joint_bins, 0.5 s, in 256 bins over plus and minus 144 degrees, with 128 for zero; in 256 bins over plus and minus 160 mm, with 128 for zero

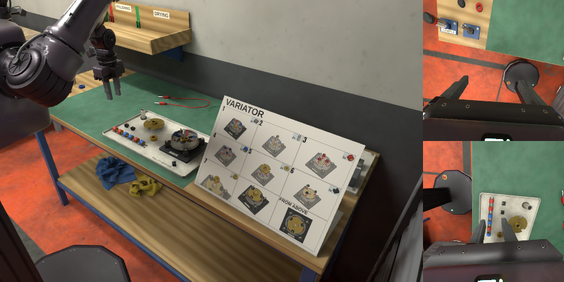R joints 128 2 -127 99 -50 33 -88, 448 13 175, -1 0 -100, 100 7 -1, 34. L joints 8 129 -9 114 -74 36 113, 360 453 280, 0 0 -100, 0 -100 0, 110. Torso joints 717. Base. Camera -254 -843 661, 71 43 -56, 52 -86 0

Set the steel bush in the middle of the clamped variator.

120 128 131 120 121 125 162 74 128 128 128 128 128 128 128 255 128 128 128 128
